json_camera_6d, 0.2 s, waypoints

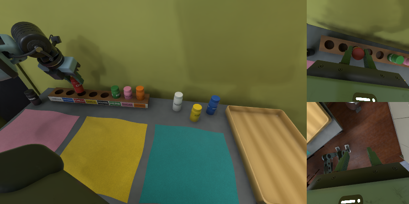R 490 258 113, 0 73 68, 88 33 -35, 54. L -317 -88 566, 5 38 92, 99 7 -8, 33. Base. Head 29 43. Camera 424, 0 -73 -68
{"right": {"position": [0.490, 0.258, 0.113], "rotation": [0.484, -0.595, 0.642, 0.875, 0.331, -0.353], "gripper": 0.054}, "left": {"position": [-0.317, -0.088, 0.566], "rotation": [0.096, -0.923, 0.373, 0.994, 0.071, -0.081], "gripper": 0.033}, "base": [0.000, 0.000, 0.000], "head": [0.498, 0.751]}

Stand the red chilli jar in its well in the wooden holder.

{"right": {"position": [0.490, 0.258, 0.113], "rotation": [0.484, -0.595, 0.642, 0.875, 0.331, -0.353], "gripper": 0.054}, "left": {"position": [-0.316, -0.087, 0.568], "rotation": [0.096, -0.923, 0.373, 0.994, 0.071, -0.081], "gripper": 0.027}, "base": [0.000, 0.000, 0.000], "head": [0.497, 0.751]}
